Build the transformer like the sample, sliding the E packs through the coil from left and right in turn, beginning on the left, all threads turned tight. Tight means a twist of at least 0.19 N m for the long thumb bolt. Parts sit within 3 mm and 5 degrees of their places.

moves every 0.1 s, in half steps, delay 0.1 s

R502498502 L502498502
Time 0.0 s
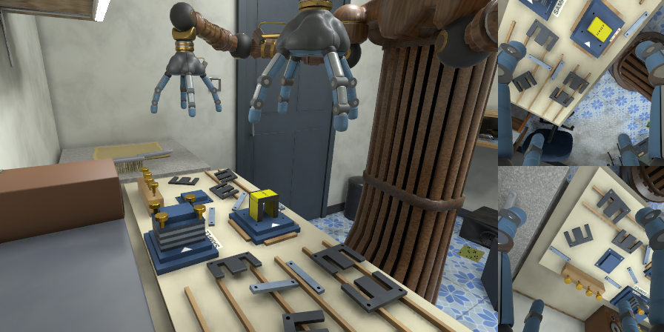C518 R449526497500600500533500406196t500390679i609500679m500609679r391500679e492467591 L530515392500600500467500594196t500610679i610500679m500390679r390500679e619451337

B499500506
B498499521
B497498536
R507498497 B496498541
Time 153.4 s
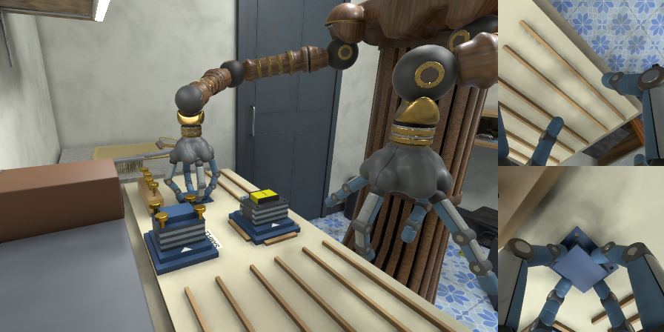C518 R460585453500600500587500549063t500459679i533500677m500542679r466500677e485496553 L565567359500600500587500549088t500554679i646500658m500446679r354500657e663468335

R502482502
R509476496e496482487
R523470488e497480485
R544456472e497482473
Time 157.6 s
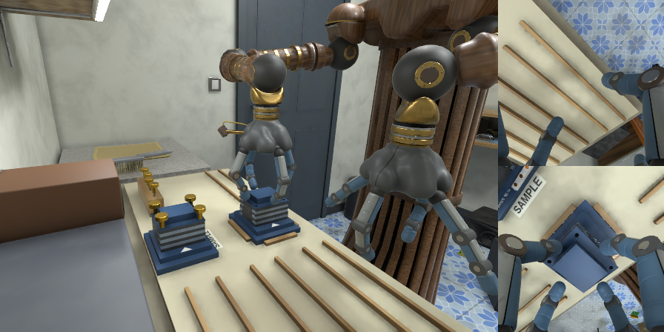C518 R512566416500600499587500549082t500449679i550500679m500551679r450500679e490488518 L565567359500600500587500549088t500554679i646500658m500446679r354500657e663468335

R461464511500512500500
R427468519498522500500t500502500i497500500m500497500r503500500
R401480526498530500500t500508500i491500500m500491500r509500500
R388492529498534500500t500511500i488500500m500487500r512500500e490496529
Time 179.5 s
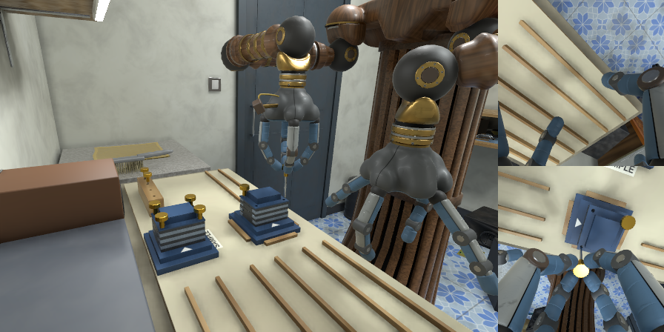C518 R525549413499600499500501600020t500480678i520500678m500520678r480500678e491481512 L565567359500600500587500549088t500554679i646500658m500446679r354500657e663468335

R501504504
R501506504
R502506502
R502506502
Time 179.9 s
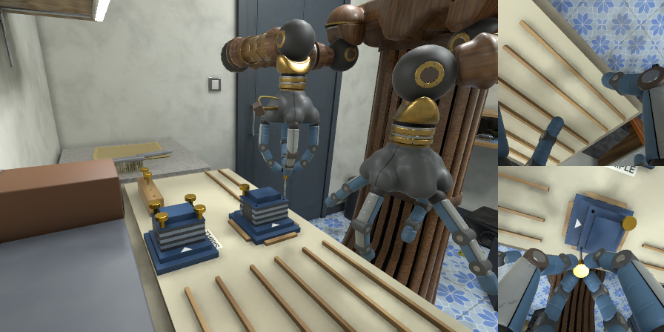C518 R525551413499600499500501600020t500480678i520500678m500520678r480500678e491482513 L565567359500600500587500549088t500554679i646500658m500446679r354500657e663468335

hold
hold
hold
R501506504
R501516504t500507497m501491495r509499496
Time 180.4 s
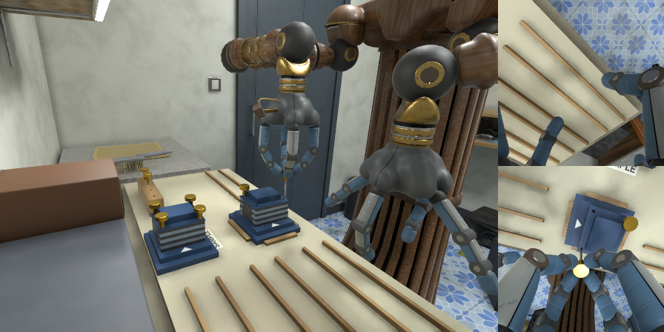C518 R525551413499600499500501600020t500480678i520500678m500520678r480500678e491483513 L565567359500600500587500549088t500554679i646500658m500446679r354500657e663468335

R501524504r508499496
R502528502t500506497i490500495
R502528502m501491496
R502526502e503510496
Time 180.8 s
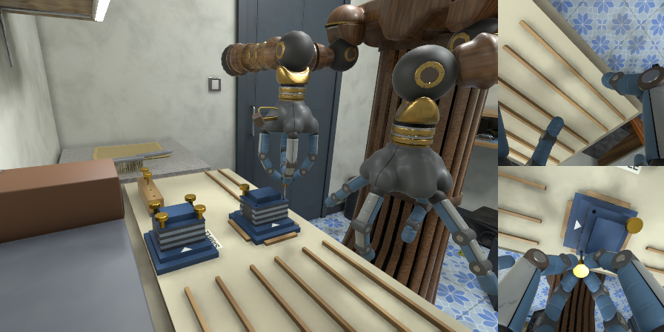C518 R525557413499600499500501600020t500480678i520500678m500520678r480500678e491487513 L565567359500600500587500549088t500554679i646500658m500446679r354500657e663468335

R501524504
R501520504
R502516502t500507496i489500494m501490494r509500495
R500510502500506500500
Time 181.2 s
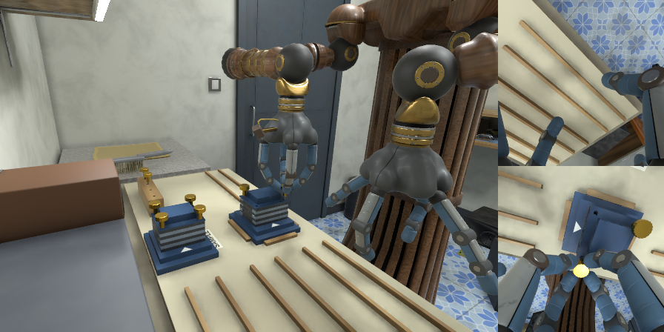C518 R525563414499600499500501600020t500480678i520499678m500520678r480500678e492489513 L565567359500600500587500549088t500554679i646500658m500446679r354500657e663468335

R502504502500538502500
R502500502499572504500
R503498505499586504500t500508496i487501493m499489495r510499496
R503498505499590506500t500509496i486501493m499487494r511498495
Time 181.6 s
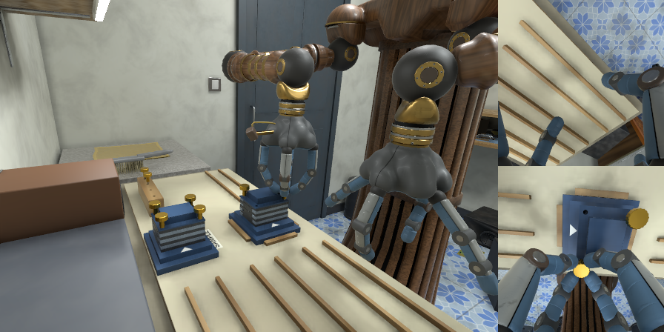C518 R525564413497600500536501593020t500480678i520499678m501520678r481500677e492491512 L565567359500600500587500549088t500554679i646500658m500446679r354500657e663468335

R503498505498590508500i485502492r511499495
R503498505498590510500
R503498505498590510500t500510495
R503498505495592507500
